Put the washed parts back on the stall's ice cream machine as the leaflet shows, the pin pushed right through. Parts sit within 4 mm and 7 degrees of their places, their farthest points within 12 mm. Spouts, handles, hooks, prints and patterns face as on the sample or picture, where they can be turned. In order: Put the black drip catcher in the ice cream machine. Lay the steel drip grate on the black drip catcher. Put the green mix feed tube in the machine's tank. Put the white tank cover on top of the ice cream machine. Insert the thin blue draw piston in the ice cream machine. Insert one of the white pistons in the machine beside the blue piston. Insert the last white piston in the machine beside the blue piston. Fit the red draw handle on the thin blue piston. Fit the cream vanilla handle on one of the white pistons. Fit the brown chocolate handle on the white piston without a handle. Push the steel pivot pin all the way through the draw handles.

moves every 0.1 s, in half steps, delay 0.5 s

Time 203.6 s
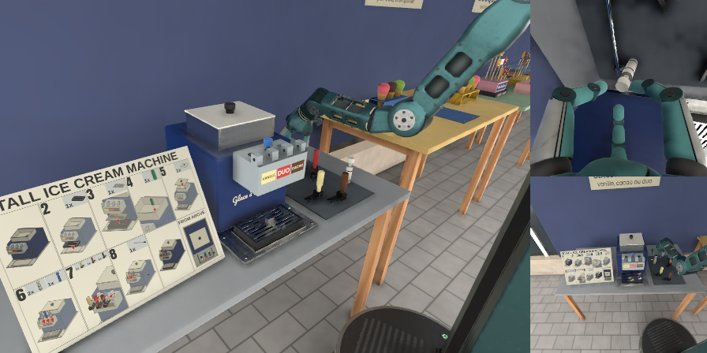C528 R523615518467593515505518402039t500472653i525514652m476514652e592558449

Rt500505500i496497500m504498500
Rt500501500i498499500m504498500
Rt500513493i483490491m516491491
Rt500526484i468482476m531482476
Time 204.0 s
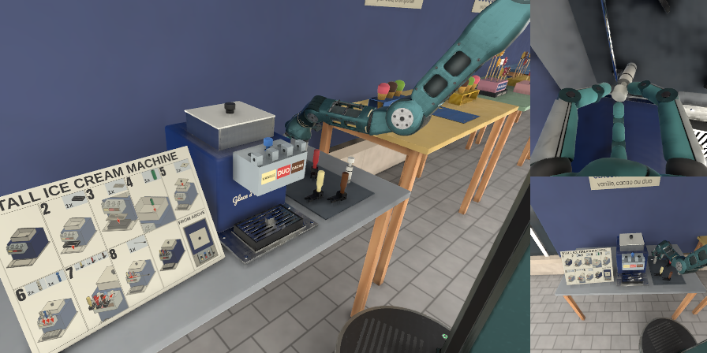C528 R522620518468593516504518402029t500478653i520512652m480511652e592558450

Rt500535474i459476461m540477461
Rt500534476i460477462m539477463
R500498500t500533477i461477463m539478464
R500494500
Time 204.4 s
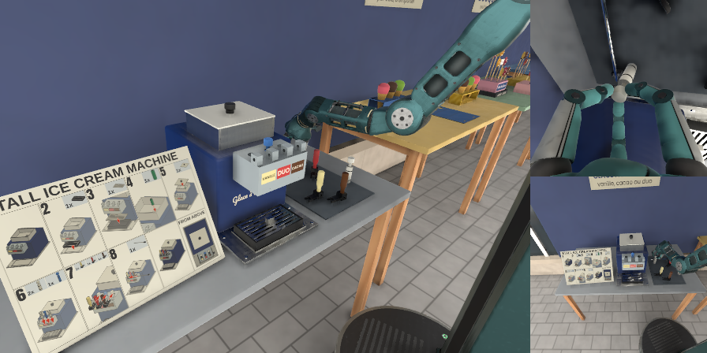C528 R522620518468593516504519402022t500482653i518510653m483510653e591557450

R500488500
R500480500
R500474500
R500472500
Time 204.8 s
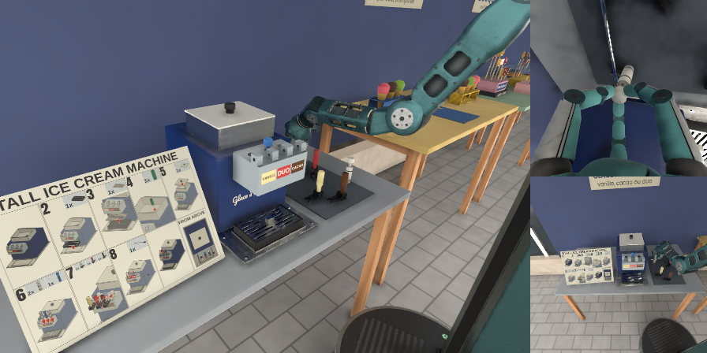C528 R522620518468593516504518402017t500485651i515509651m485509651e592557450

R500478500
hold
hold
hold
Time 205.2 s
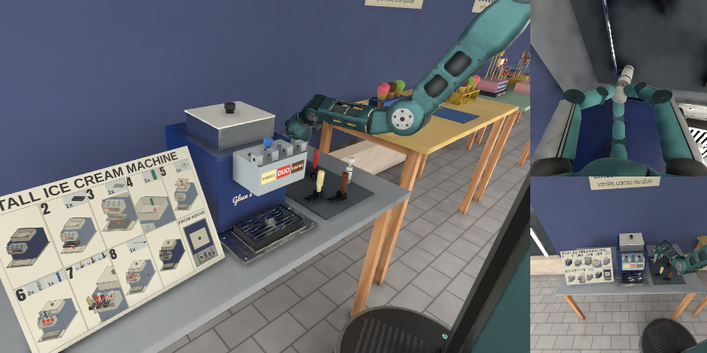C528 R522618518468593516504519402017t500485651i515509651m485509651e592558449

R500478488500498500500
R502454474501496497500
R503430460500492496500
R503416451502490495500
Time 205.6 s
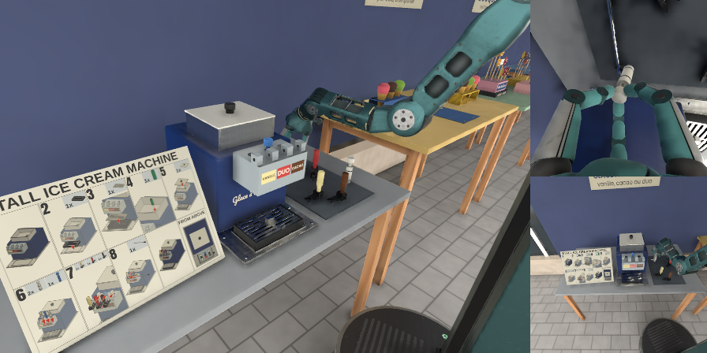C528 R522614518468593516505519402017t500485651i515509651m485509651e592558449

R503404446502490495500
R502404442501488493500
R502402442501488493500
R501404440501486493500
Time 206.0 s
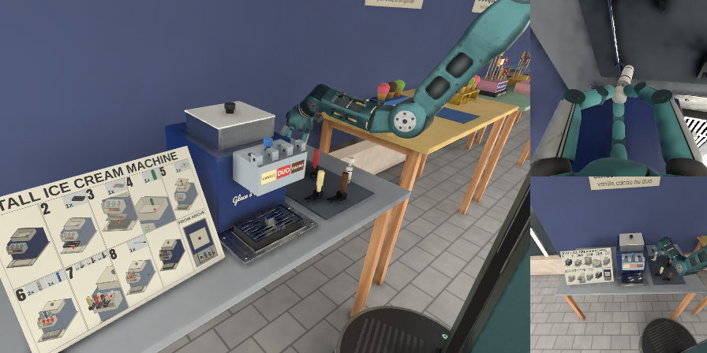C528 R523609516468593516506519402017t500485651i515509651m485509651e593559447

R500404438499486494500
R497406436499486494500
R491410434500486496500
R484412429498486496500
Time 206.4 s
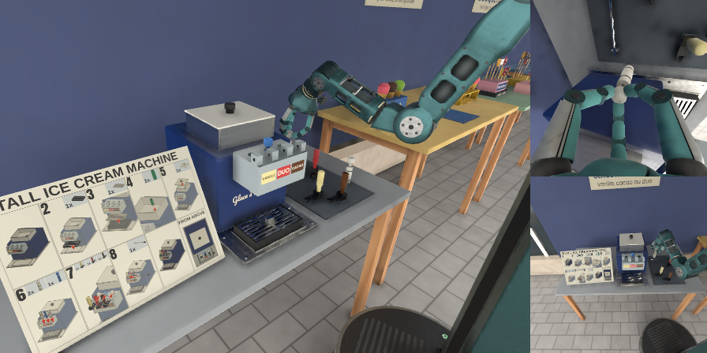C528 R523591505471594515514520403017t500485651i515509651m485509651e594560443

R477422424495486498500
R467430418494484501500
R456442415495482503500
R447452415496482502500
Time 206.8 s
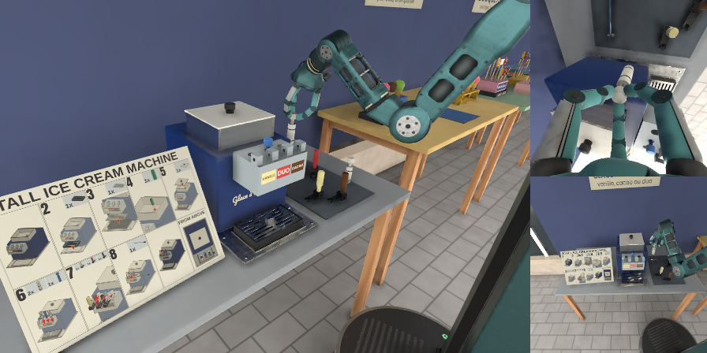C528 R524571492473596513524519405017t500485651i515509651m485509651e590559442

R440470414497480504500
R433484411498478505500
R432496409497478504500
R438506411496478502500
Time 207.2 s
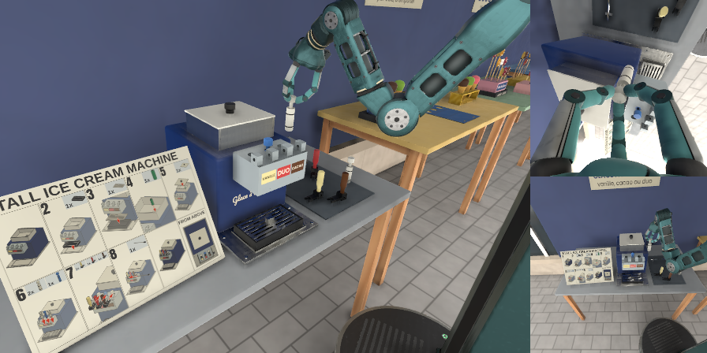C528 R519555476473596508534517407017t500485651i515509651m485509651e580554440

R451522415499476498500
R463538424500476496500
R481542453500484496500
R494538481499492498500
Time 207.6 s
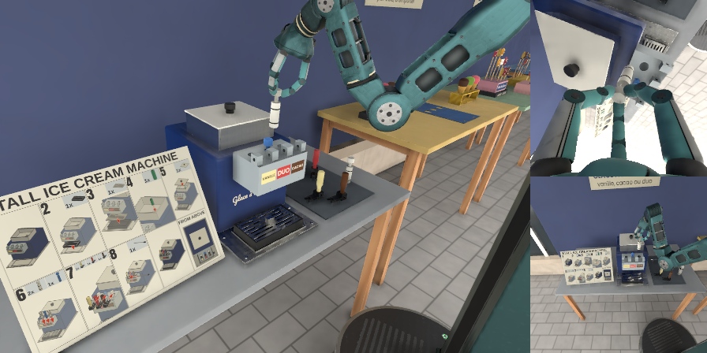C528 R507548458470595503546517413017t500485651i515509651m485509651e571550434

R501522497
R501508502
R501500502500500500500
hold
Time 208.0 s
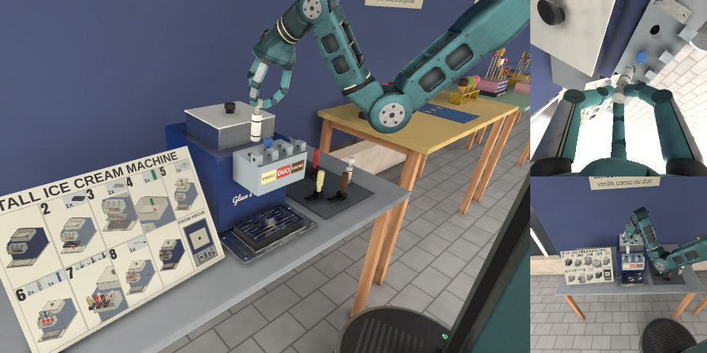C528 R496552440471596497560516422017t500485651i515509651m485509651e568548426

hold
R499502503
R498506505
R498512505
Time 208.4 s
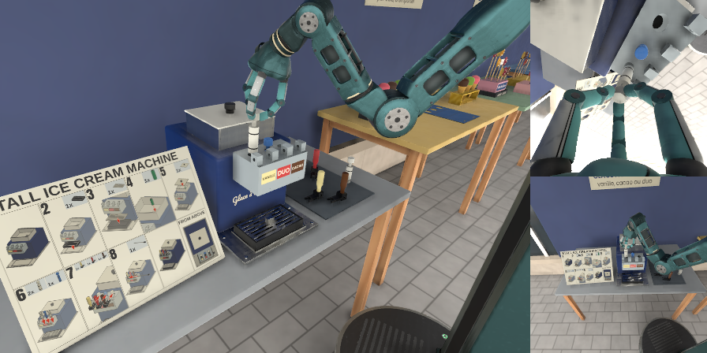C528 R495557438472596496563515424017t500485651i515509651m485509651e571550426

R498514501502500499500
R500518500
R501522497
R502532499
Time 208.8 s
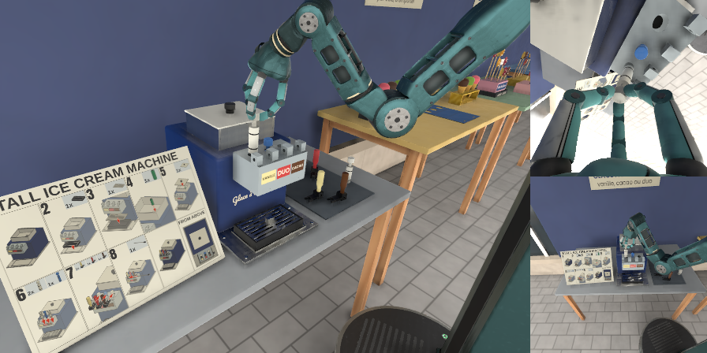C528 R495558438472596496563515424017t500485651i515509651m485509651e571550426

R500546500499500498500
R501558502
R500568500
R498568501
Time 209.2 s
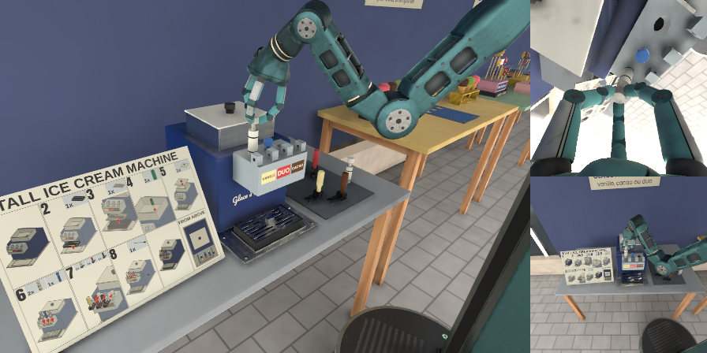C528 R495560438473596497563515424017t500485651i515509651m485509651e572551426

R500568500
R500560500
R502554499
R500550500
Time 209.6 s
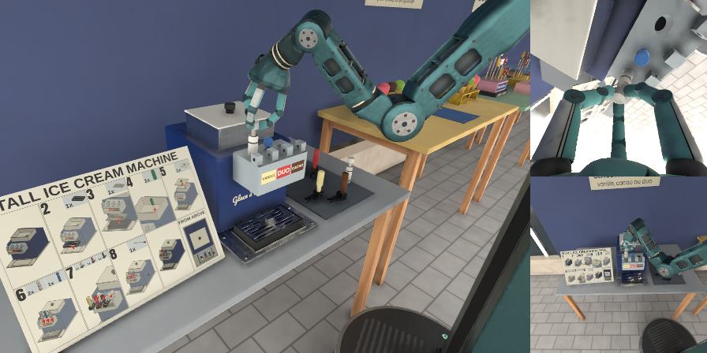C528 R495565438471596496563516424017t500485651i515509651m485509651e575553426

R500548500
R500538500
hold
R500532500
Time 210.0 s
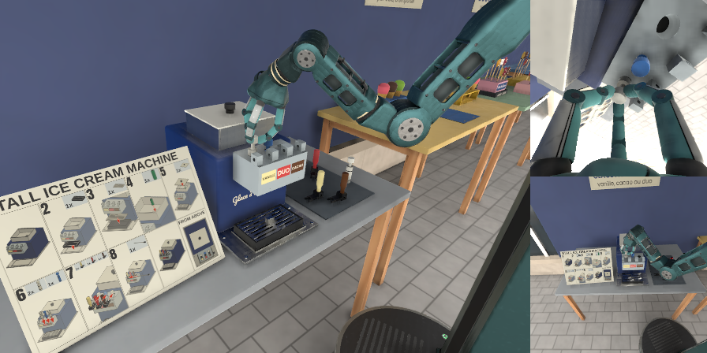C528 R495574438472596496563516424017t500485651i515509651m485509651e579555426

hold
R500528500t500526484i469482476m532482476
R502516499499500498500t500509496i488493494m512493494
R501502497500500500500t500499500i500500501m500500501
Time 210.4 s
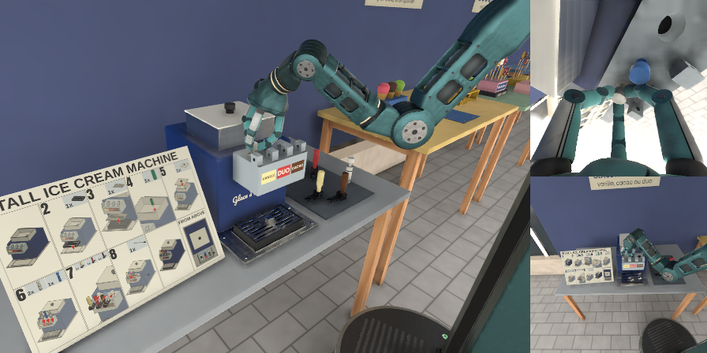C528 R495577438471596496563516424017t500485651i515509651m485509651e580556425

R501498497t500499500i501500500
R501498497t500499500i501500500m499500500
R501490497t500499499i501501499m499501499
R502480499t500494499i504502499m495503499
R504462503498504501500t500487500i510506500m490506500
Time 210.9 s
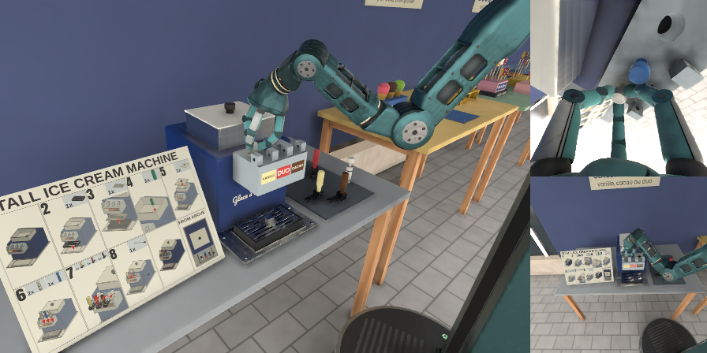C528 R495577438470595496563516424018t500484651i515509651m484509651e581557425

R511454512499510498500i509505501m491505501
R532460533499522498500t500493501
R553474555498532496500
R569496572498536496500
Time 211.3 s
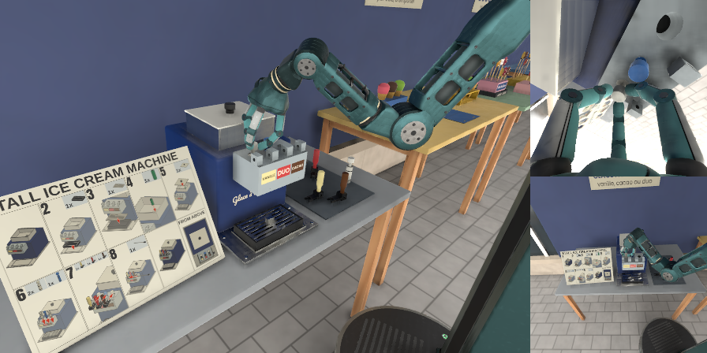C528 R495576438471596496563516424023t500481651i517510651m482510651e581557425

R573512579499536498500
R574526578500534500500
R573534576500534500500
R573540572500534500500
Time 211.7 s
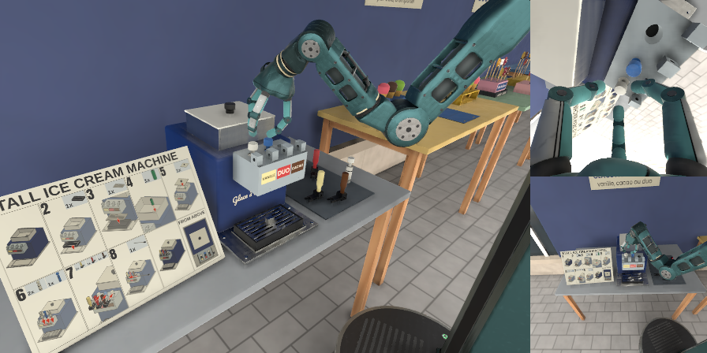C528 R500568442471596499554515417045t500469652i526515652m473515652e578555426

R574542569500534500500
R576544568501534502500
R576546568501532502500
R575548566503532501500
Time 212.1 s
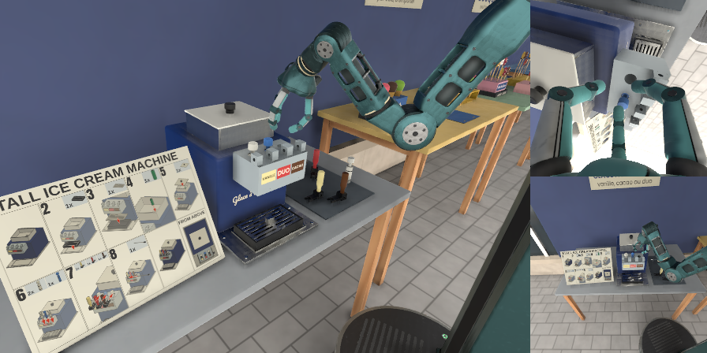C528 R515570458472596505532514406046t500468652i527515652m473515652e585559430

R575548566502534499500
R574548564502534499500
R574548564503534501500
R574548564504534503500
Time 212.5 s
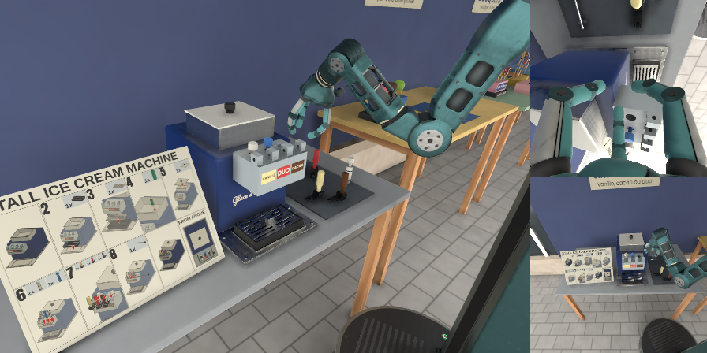C528 R530579473473596511508514401046t500468652i527515652m473515652e598563432

R576550564503534501500
R576548564504534500500
R576548564504534500500
R576548564505534502500
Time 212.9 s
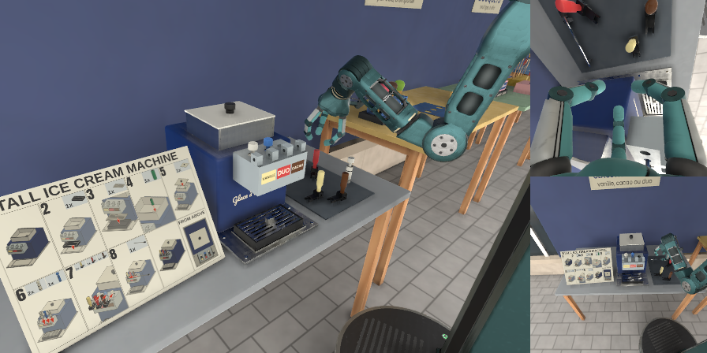C528 R546589487476595518485514402046t500468652i527515652m473515652e608566431

R576548564505534502500
R572546561504532503500
R566540555503528501500
R550530541503522501500
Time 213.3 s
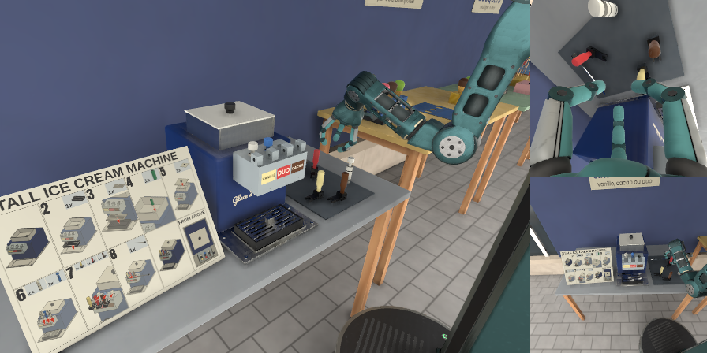C528 R562599501480595525461516409046t500468652i527515652m473515652e615566430

R533520527504516500500
R517510514
hold
R500500500
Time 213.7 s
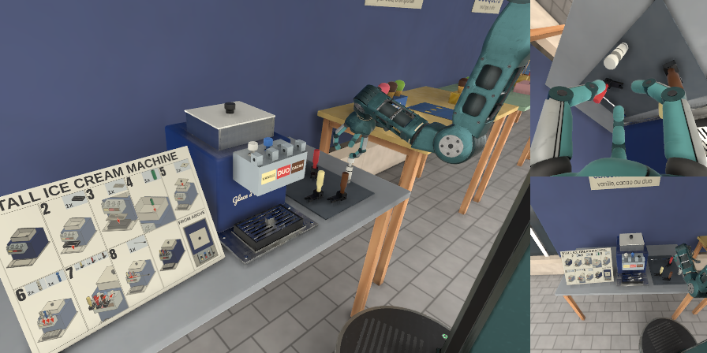C528 R577609514485594531441517421046t500468652i527515652m473515652e617567430

hold
R500502500t500502500i499499500m502499500
R500514500t500504500i497498500m504498500
R498526501497502499500t500504500
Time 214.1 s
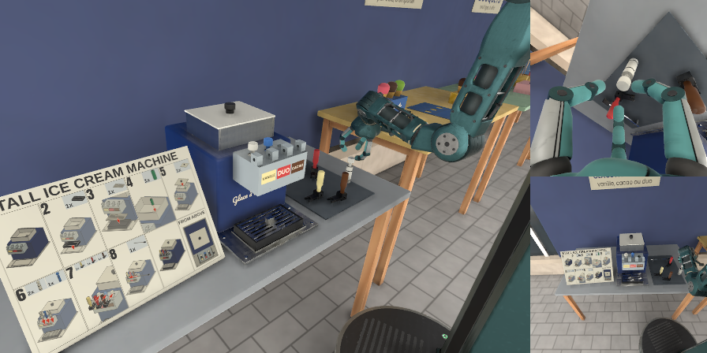C528 R583613519488593534434518427046t500468652i527515652m473515652e616566432

R497532499t500504500i497498500m504498500
R498530501500500500500t500504500i497498500m504498500
R500520500t500504500m504498500
R500510500t500504500i497498500m504498500
Rt500504500i497498500m504498500
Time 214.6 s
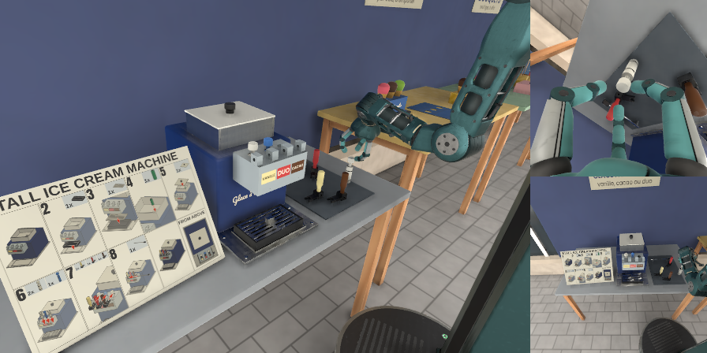C528 R583615519488593534434518427041t500471652i525514652m475514652e616566432

Rt500504500m504498500
Rt500504500i497498500m504498500
Rt500504500i497498500m504498500
Rt500499500m499500500
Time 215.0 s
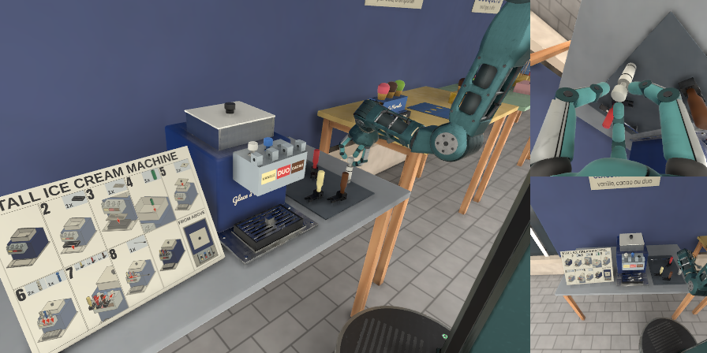C528 R583620519488593534434518427032t500476652i522513652m480512652e616566432

Ri497498501m499500500
Rt500514494i485491492m517490490
Rt500527486i471483479m532481477
R500498500t500526485i471483477m532481476
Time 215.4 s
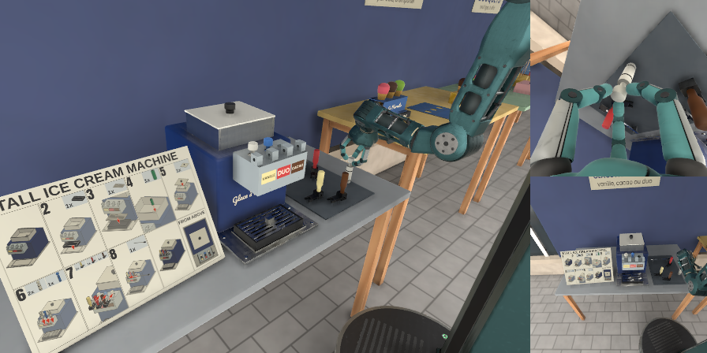C528 R583620519488593534434518427023t500481652i518511652m483510653e616566432

R500492500
R500484500i472484479
R500478500
R500474500
R500474500
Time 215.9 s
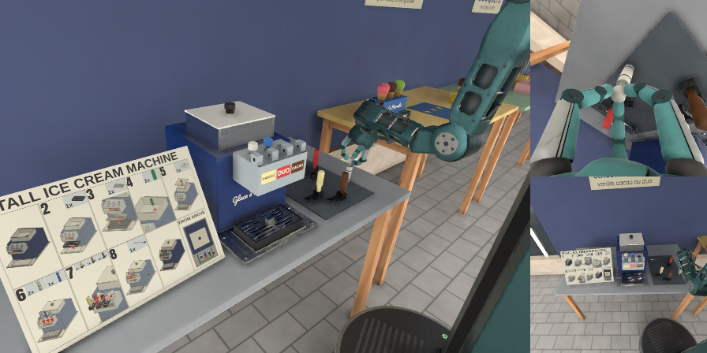C528 R583620519488593534434518427018t500483652i515509651m485509652e616566432

R500484500
R500494500
hold
hold
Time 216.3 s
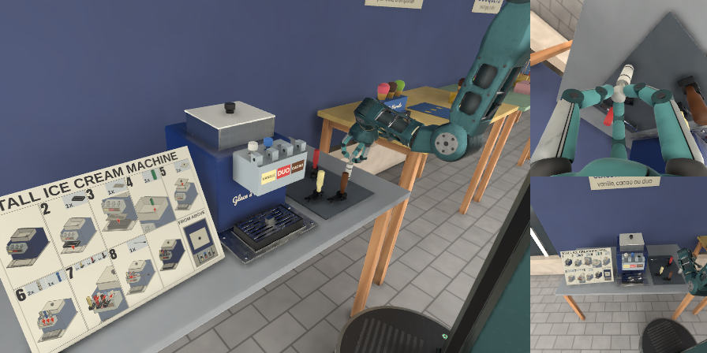C528 R583617519488593534434518427017t500483651i514508651m485509652e616566432

R486486487500492500500
R471468472499484498500
R454452457499476498500
R442440447499470498500
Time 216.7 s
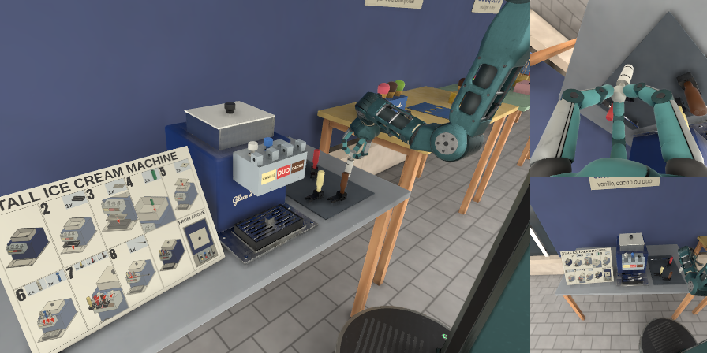C528 R583614519488593534434518427017t500483651i514508651m485509652e616566432

R434434442499464498500
R433432441498464496500t500528483i469482475m535481472
R435432440498462496500t500531480i466481471m538479468
R435432440499462498500t500533477i463479466m541477463
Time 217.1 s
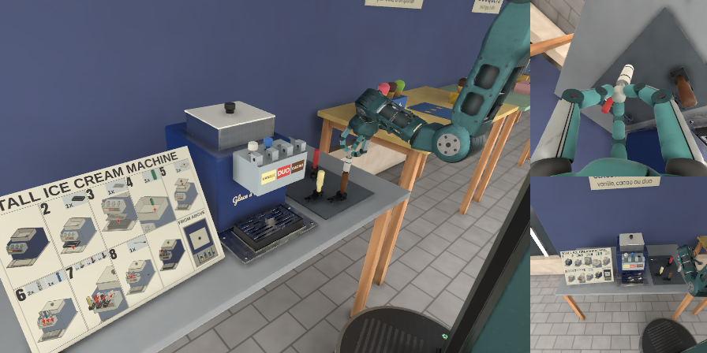C528 R579610515486594533439518423017t500483651i514508651m485509652e616566431

R433432441497462499500i463479466
R433432441497464499500m540477463
R433432441499464498500
R435432440499462498500
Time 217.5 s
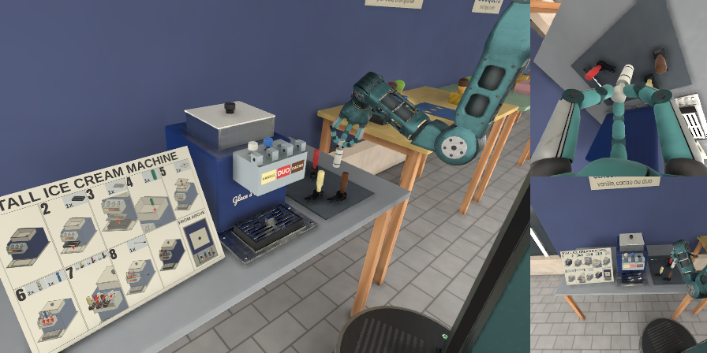C528 R566596503481594528461519410017t500483651i514508651m485509651e616567429

R435432440497462499500
R434434438497462499500
R434434438499462498500
R434436438499462498500t500531479i465481470m539479466
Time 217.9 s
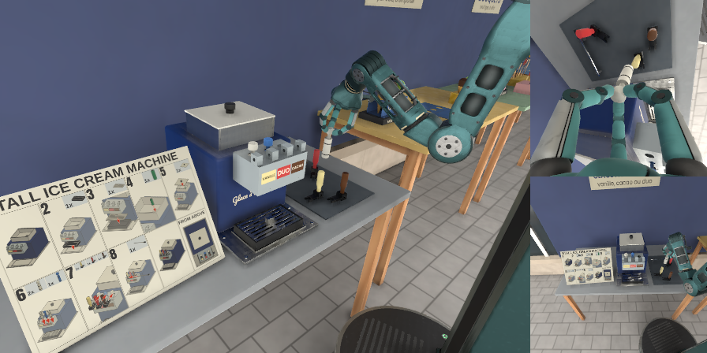C528 R552582490476595522486519403017t500484651i514508651m485508651e612566431

R434440438499460498500t500528482i468482474m536480470
R434444438497460499500t500524486i473485480m531483477
R438456440497460499500i473485480m531483477
R442470443497462499500i472485480m532483477
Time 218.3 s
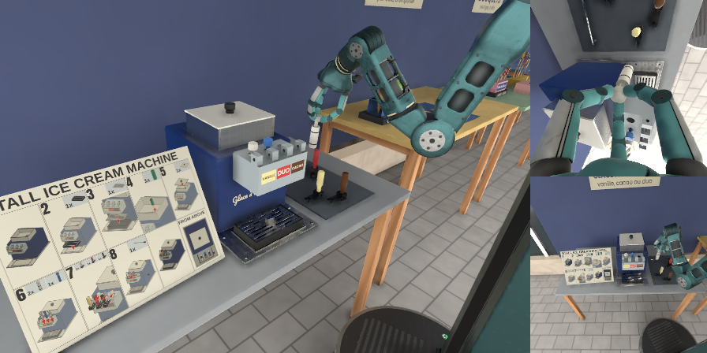C528 R538568477472595514513518403017t500484651i514508651m485508651e601564433

R450488450497464499500i472485480m532483477
R460502460496466500500i472485480m532483477
R477516478496478502500t500526484i471484478m534482474
R492524493498490501500i471484478m534482474
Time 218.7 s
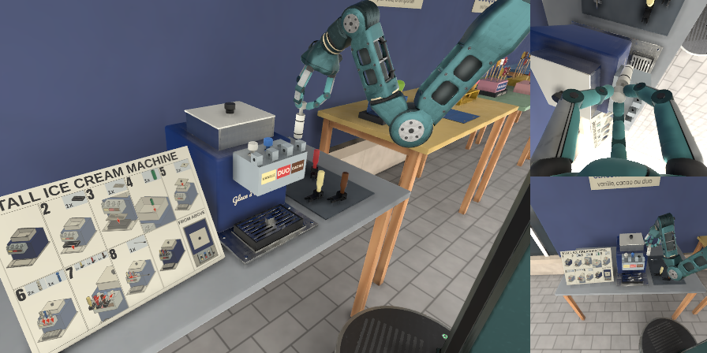C528 R525556464471595506540517410017t500483651i514508651m485509651e587559435

R500518500t500525485i471485479m533483475
Ri472486480m532483476
R500500500i472486480m532483476
Ri472486480m532483476
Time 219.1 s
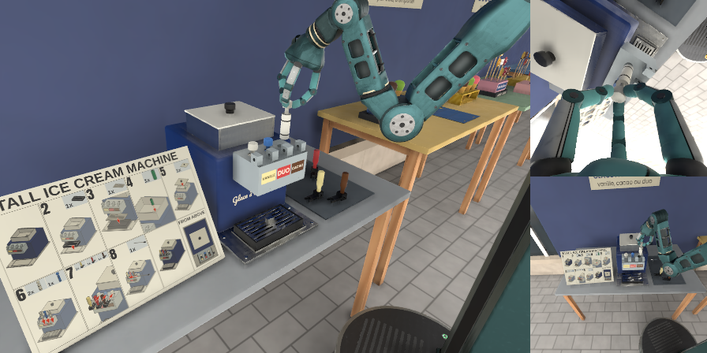C528 R515554454472596497561515423017t500483651i514508651m485509652e580556434

Ri472486480m532483476
R498504501i472486480m532483476
R496508502i472486480m532484476
R498512501499500498500i472486480m532484476
R501516502i472486480m532484476
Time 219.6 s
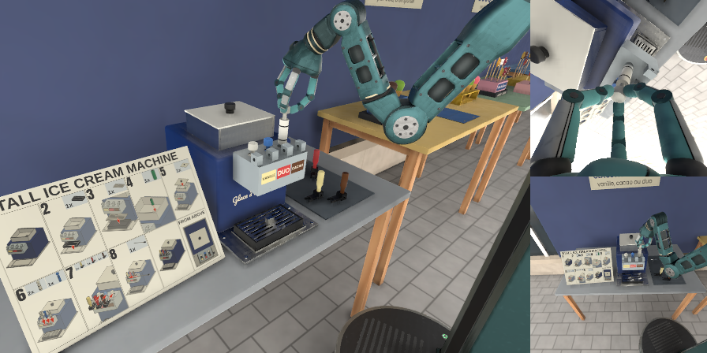C528 R515557454471596496563515424017t500483651i514508651m485509652e582557434

R501518502i472486480m532484476
R500522500i472486480m532484476
R502534499t500526484i471485478m534483474
R500548500t500529481i467483474m537481469
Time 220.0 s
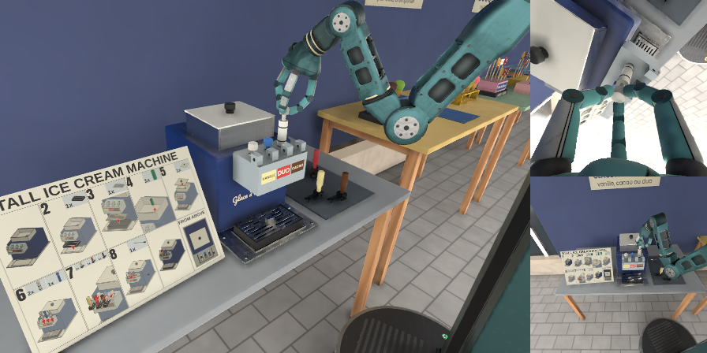C528 R514558454471596496563515424017t500483651i514508651m485509652e582557434

R500558500t500532478i464481470m540479464
R498566501t500533477i463479466m540477463
R498566501
R500566500
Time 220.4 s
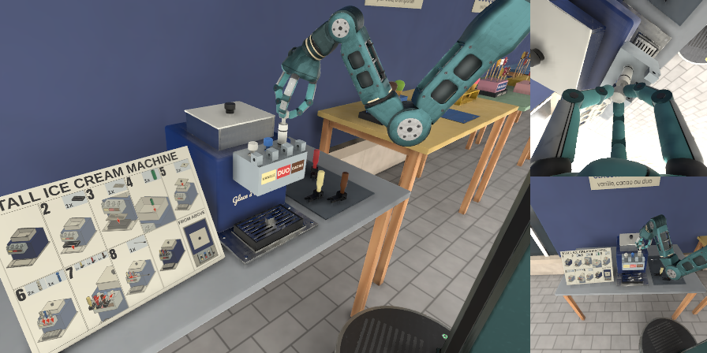C528 R514561454471596495563515424017t500483651i514508651m485509651e584558433

R500560500
R500554500
R500550500
R500546500
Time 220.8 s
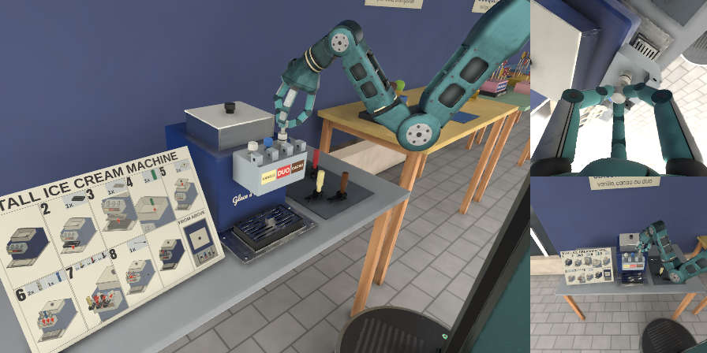C528 R514569454470595496563516424016t500484651i514508650m485509651e589560432

R500538500
hold
hold
R501516497499500498500t500526485i471483478m533481475
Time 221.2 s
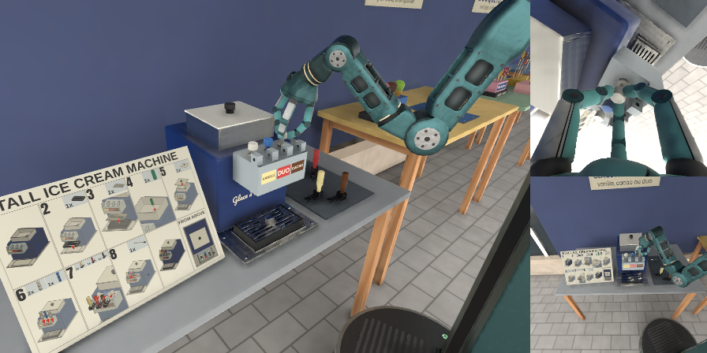C528 R514576454470595495563516424016t500484651i514508650m485509651e594562431

R501502497500500500500t500509496i489493494m513493494
R501498497t500499500i500500501m500500501
R501498497i501500500m499500500
R501490497t500499499m499501499
